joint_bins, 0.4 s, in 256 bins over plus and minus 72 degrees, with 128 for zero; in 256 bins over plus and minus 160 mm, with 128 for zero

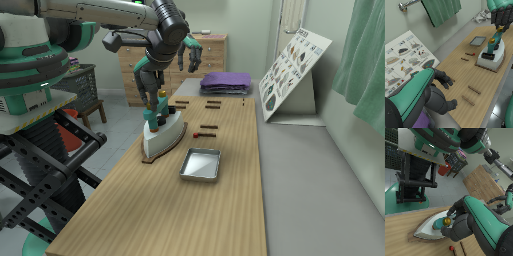R joints 115 31 -111 87 -35 78 87, 442 -45 154, -3 4 -100, -72 69 5, 18, tips 16 24 125, 16 69 126, 7 45 69, -10 41 62, -22 40 55. L joints 129 92 -119 113 110 -56 -9, 452 312 155, -13 -23 -96, -87 49 0, 36, tips 15 -21 125, 24 -73 126, 7 -72 126, -10 -40 66, -21 -39 59. Torso joints 219. Base. Camera 669 -533 364, -21 85 -48, 98 21 -4

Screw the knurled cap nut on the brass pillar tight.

122 100 133 105 110 176 63 47 128 129 128 128 128 128 128 128 129 128 127 130 128 127 131 128 128 128 128 128 128 128 97 128 128 128 128 128 128 128 128 128 128 128 128 128 128 128 128 128 128 128
